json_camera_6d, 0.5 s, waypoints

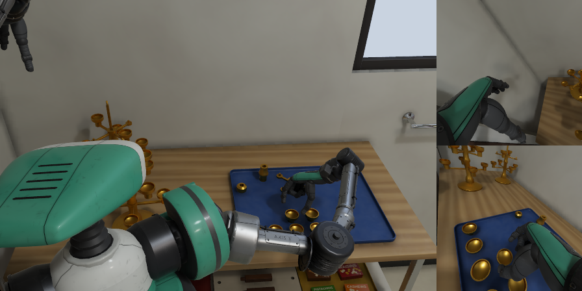R 231 182 1290, -28 91 29, -73 -40 55, 37, tips 15 11 124, 15 82 125, 6 44 74, -10 40 66, -22 39 59. L -443 -196 919, -10 76 64, 75 48 -46, 96, tips 15 12 123, 21 -106 124, 4 -106 125, -13 -107 122, -28 -104 102. Base. Camera 967, 1 -81 -58
{"right": {"position": [0.231, 0.182, 1.290], "rotation": [-0.623, 0.058, -0.780, -0.730, -0.402, 0.552], "gripper": 0.037, "thumb": [0.015, 0.011, 0.124], "index": [0.015, 0.082, 0.125], "middle": [0.006, 0.044, 0.074], "ring": [-0.010, 0.040, 0.066], "little": [-0.022, 0.039, 0.059]}, "left": {"position": [-0.443, -0.196, 0.919], "rotation": [0.654, -0.435, 0.619, 0.750, 0.478, -0.456], "gripper": 0.096, "thumb": [0.015, 0.012, 0.123], "index": [0.021, -0.106, 0.124], "middle": [0.004, -0.106, 0.125], "ring": [-0.013, -0.107, 0.122], "little": [-0.028, -0.104, 0.102]}, "base": [0.000, 0.000, 0.000]}

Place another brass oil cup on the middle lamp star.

{"right": {"position": [0.230, 0.209, 1.309], "rotation": [-0.623, 0.058, -0.780, -0.730, -0.402, 0.553], "gripper": 0.025, "thumb": [0.015, 0.021, 0.124], "index": [0.016, 0.072, 0.125], "middle": [0.006, 0.044, 0.074], "ring": [-0.010, 0.040, 0.065], "little": [-0.021, 0.039, 0.059]}, "left": {"position": [-0.444, -0.196, 0.919], "rotation": [0.654, -0.435, 0.619, 0.750, 0.478, -0.456], "gripper": 0.096, "thumb": [0.015, 0.012, 0.123], "index": [0.021, -0.106, 0.124], "middle": [0.004, -0.106, 0.125], "ring": [-0.013, -0.107, 0.122], "little": [-0.028, -0.104, 0.102]}, "base": [0.000, 0.000, 0.000]}
